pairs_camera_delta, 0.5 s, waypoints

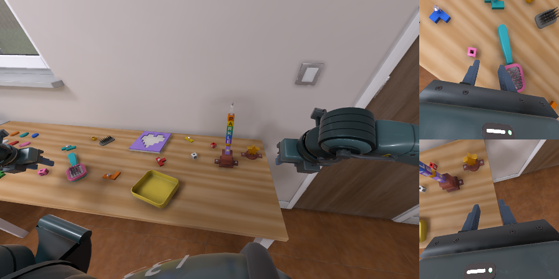R 231 66 411, 9 37 92, 99 7 -13, 42. L -667 102 557, -19 38 91, 94 -20 28, 42. Base. Head 16 38. Camera 497, 0 -79 -61

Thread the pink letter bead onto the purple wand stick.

R: position x=+0 y=+1 z=+1 | L: position x=-55 y=+6 z=+11 rotation rx=+0.7 ry=-1.6 rz=-1.0 | base forward=+0 left=+0 turn_left=+0.0
